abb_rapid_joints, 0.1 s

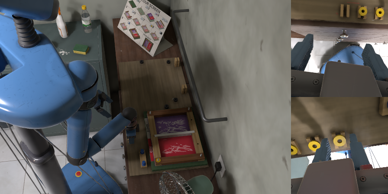R joints 3 -22 122 0 -101 35, 299 -225 38, 0 0 -100, -62 -79 0, 38. L joints -45 -22 128 0 -71 0, 320 -24 107, 40 -40 -82, -71 -70 -1, 94. Torso joints 827. Base. Camera -308 -947 1547, 45 45 -77, 71 -71 0
T_ROB_R: MoveAbsJ [2.5,-21.7,122.2,0.1,-100.6,35.5], vmax, fine, tool0;
T_ROB_R: g_MoveTo 38.0;
T_ROB_L: MoveAbsJ [-45.0,-22.2,127.8,-0.2,-71.0,-0.3], vmax, fine, tool0;
T_ROB_L: g_MoveTo 94.0;
Set_torso [826.9];
Set_base [0.0,0.0,0.0];

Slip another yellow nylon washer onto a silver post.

T_ROB_R: MoveAbsJ [2.6,-21.8,121.4,0.1,-99.5,35.4], vmax, fine, tool0;
Set_base [-0.1,-0.1,0.0];
